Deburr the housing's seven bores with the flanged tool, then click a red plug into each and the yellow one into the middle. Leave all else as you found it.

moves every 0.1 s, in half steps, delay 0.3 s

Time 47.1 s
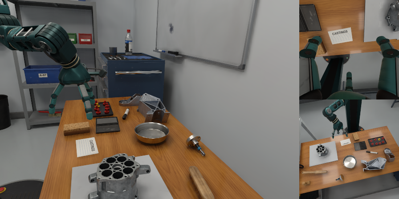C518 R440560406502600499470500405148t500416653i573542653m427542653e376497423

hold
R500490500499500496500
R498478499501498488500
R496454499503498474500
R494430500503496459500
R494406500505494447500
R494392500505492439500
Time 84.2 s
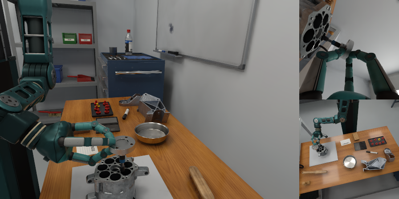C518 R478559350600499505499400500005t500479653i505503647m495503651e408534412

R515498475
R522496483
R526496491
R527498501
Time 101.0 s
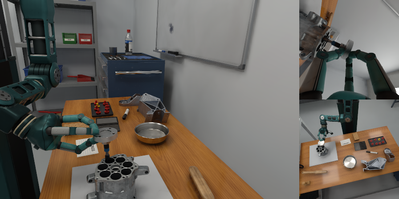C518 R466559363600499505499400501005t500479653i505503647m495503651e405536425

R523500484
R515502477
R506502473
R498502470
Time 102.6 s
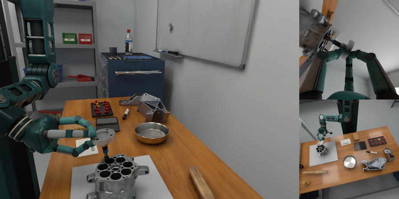C518 R464560360600499505499400500005t500479653i505503647m495503651e405536423

R522496481
R528496491
R529498502
R526500512
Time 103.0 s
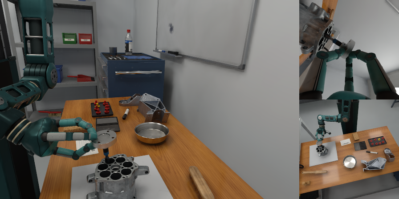C518 R466559356600499506499400500005t500479653i505503647m496503651e405536419

R519500520
R514502525
R504502528
R495504530t500529484
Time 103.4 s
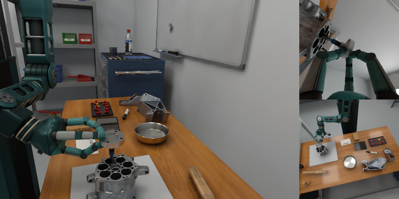C518 R471559357600500506500400500005t500479653i505503648m496503651e406536419

R486504525
R480504519
R474506511
R472506502
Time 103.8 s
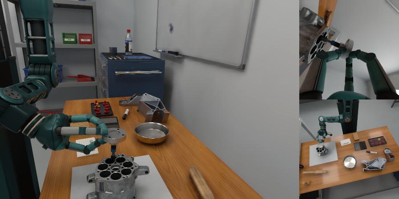C518 R471559362600500505500400501005t500480653i505503648m495503651e405536424

R476506491t500529483
R480504482
R486502475
R497500476
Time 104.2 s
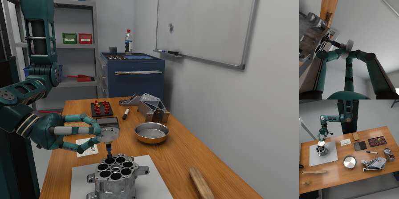C518 R466559363600499505499400501005t500479653i505503647m495503651e405536426

R510492486
R521484500
R524474505
R524464503
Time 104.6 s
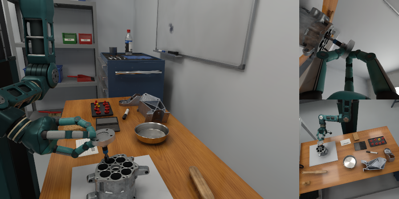C518 R465560359600499506499400500005t500479653i505503647m496503651e405536422

R526456495
R529452487
R524462488
R515478492
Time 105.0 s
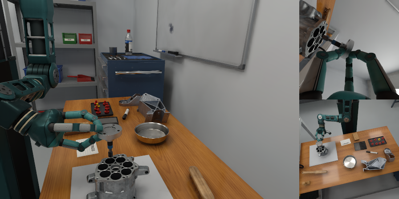C518 R470554359600500505500400500005t500479653i505503647m496503651e405536422

R507492496
hold
hold
hold
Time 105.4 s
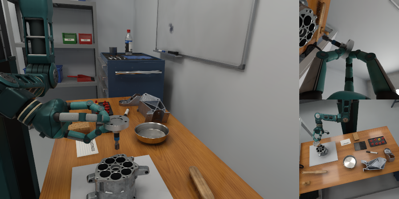C518 R474547357600500506500400500005t500479653i505503647m496503651e406536419

R510502509497496503500
R525506522492490506500
R547508541482482511500
R564508558474474517500
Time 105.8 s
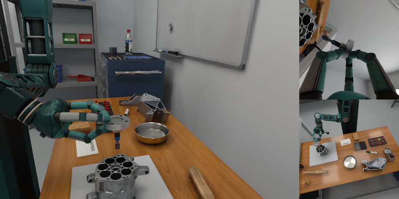C518 R474547357600500506500400501005t500479653i505503647m496503651e406536419

R583504572467466522500
R592502579462460522500
R597500582459456519500
R596502584457454519500
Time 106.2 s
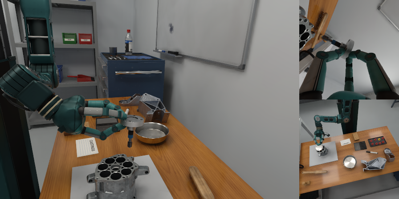C518 R485550367597512520509402516005t500479653i505503647m496503651e408536419

R596502584456452516500
R594504584454452514500
R593508581454450509500
R592514579454450507500
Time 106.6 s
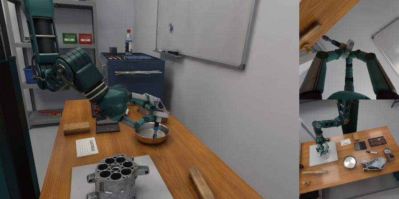C518 R505551385584535542512413548005t500479653i505503647m496503651e415535416

R586528575455452506500
R581542572458454502500
R575562565461456499500
R568578559465460498500
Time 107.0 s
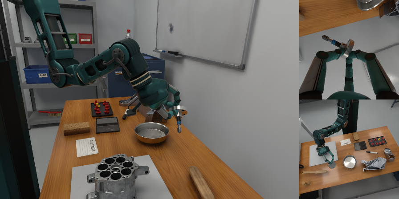C518 R524554402563557553495434575005t500479653i505503647m496503651e430531414

R554590549470466497500
R543594538476474497500
R527590522484484497500
R514580510492492498500
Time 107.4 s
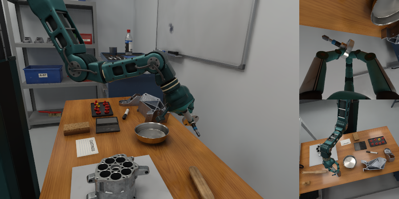C518 R539568416545572553470457585005t500479653i505503647m496503651e443526417

R504562501496498499500
R499542498
R497526495
R499514498
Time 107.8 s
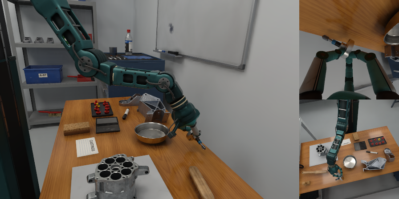C518 R544586421540577551459466584005t500479653i505503647m496503651e450523419

hold
hold
hold
R499502498t500515493i488493492m516491489
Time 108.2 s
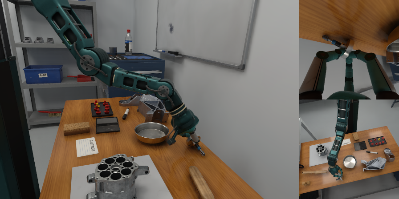C518 R544591421540577550459466585005t500479653i505503647m496503651e452521419

Rt500499500i499500500m501500500
R495496494i501500500m499500500
R493488490t500499500i501501500m499501500
R487472482t500499500i502501500m499501499
R478454475t500502500i499500500m502499499
R465434477499496502500t500499499i502501500m499501499
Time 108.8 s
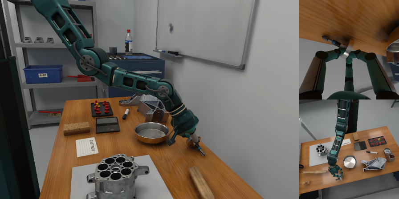C518 R544591420540577550459466585009t500477653i506504648m494504652e451522419

R456422487497490503500t500500499i506503502m493504500
R446424513494482507500t500501499i508504503m490506500
R435436537489474509500t500503500i507504503m491505501
R425456564486466511500i505503502
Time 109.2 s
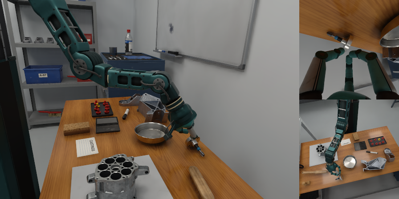C518 R539582416540577550459466585010t500477653i508504648m493504652e445525418

R416476580484460512500i503502502
R412490589482458511500
R411498593483458510500
R410502595481458509500
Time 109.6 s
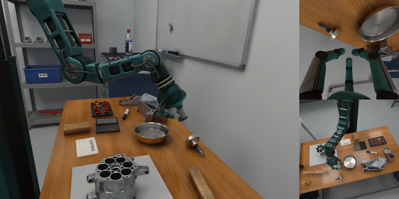C518 R526569422528582549447470580022t500479652i515509651m484509652e437529421

R409502592479458507500
R409500592480460505500
R409502592482462503500
R409502592480462503500
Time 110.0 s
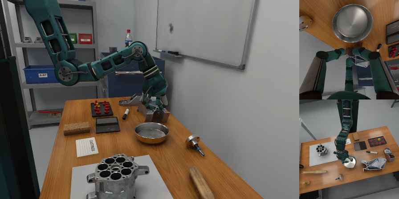C518 R507568440508590542428476565023t500479652i517510653m483510652e427533428

R409502590481462501500
R409502590482464499500
R407502592484466497500
R407502592485466496500
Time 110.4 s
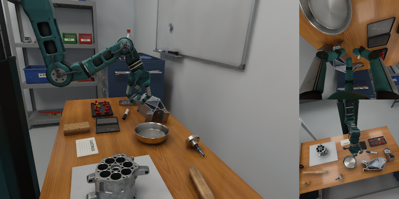C518 R487568459497596529413483546023t500479652i517510653m483510652e416535432

R409502592485466494500
R409506590485468494500
R412514587487470494500
R421524577489474495500
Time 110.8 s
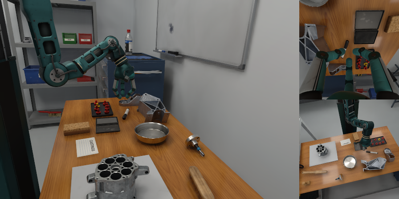C518 R468568477494599514403491524023t500479652i517510653m483510652e409536433

R435532565493478496500
R454532545497484497500
R473524528499490498500
R488514513
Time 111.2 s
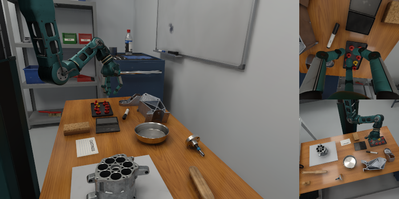C518 R449571495498600502400498503023t500479652i517510653m483510652e408536437

hold
hold
hold
R500516500
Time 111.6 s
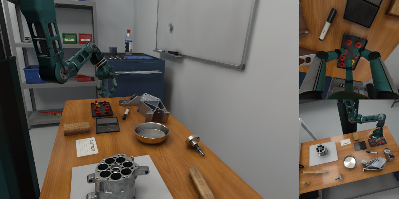C518 R443576501500600500400500495023t500479652i517510653m483510652e408535439

R502536501
R502558501
R502568501
R500560500500500500500
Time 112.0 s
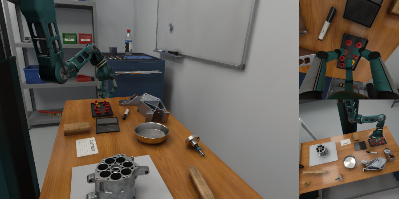C518 R443579502500600500400500495023t500479652i517510653m483510652e408535439

R500544500
R500534500
R500532500t500503500i497498500m502499500
R500524500t500505500i495497500m504498500
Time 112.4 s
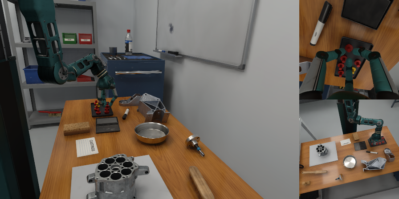C518 R443591502500600500400500495023t500479652i517510653m483510652e407536438

R500514500t500505500
R500506500t500505500i495497500m504498500
Rt500505500i495497500m504498500
R500500500t500505500i495497500m504498500
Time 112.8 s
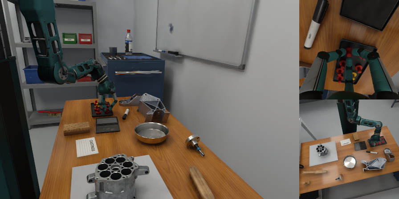C518 R443597502500600500400500495017t500483652i514508653m485509652e407536438

Rt500501500i499499499m504498500
R500494500t500510495i487492492m512493493
R500484500t500519488i475486481m523486483
R500462500t500523485i471483477m527484478
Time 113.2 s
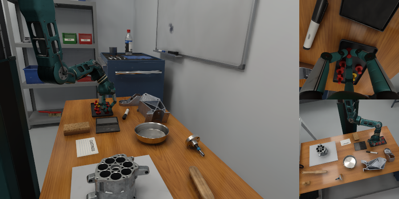C518 R443597502500600500400500495010t500487653i511506654m488507653e407536437

R501438496t500518489i476486482m522487484
R504412485500504500500
R511398468499510502500t500520488i473485479m524486481
R518400445499520502500t500522486i471483476m527484478
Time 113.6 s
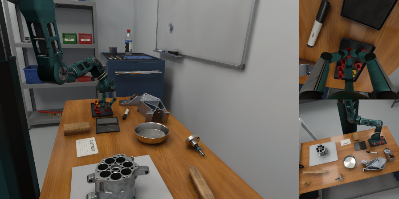C518 R443592502500600500400500495006t500489652i510506652m490506652e407536437

R524410426498526499500t500525484i468482473m530483475
R529430406498532499500
R533448395498538501500
R536470383498542501500
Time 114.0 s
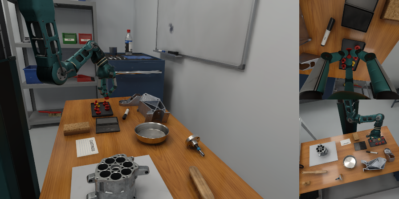C518 R446572493500600501400499505006t500489652i509505652m490506651e407536436

R540486378498542499500
R541496374498544499500
R539500372496544499500
R539502372496544499500
